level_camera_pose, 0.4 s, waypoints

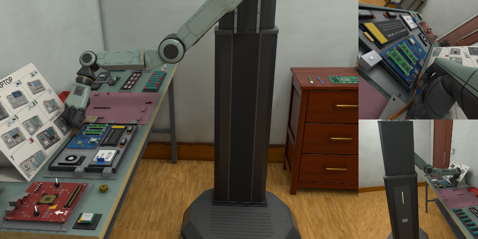R -429 604 1303, -27 96 4, -10 1 -99, 6, tips 22 38 128, 25 73 131, 8 52 81, -14 49 73. Base. Camera 618, -1 41 91, 100 4 0
R393651576473596504490501401006t500500500i500500500m500500500r500500500 B500500500

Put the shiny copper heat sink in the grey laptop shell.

R393645576473596504490501401000t501513495i502486493m500500496r500502495
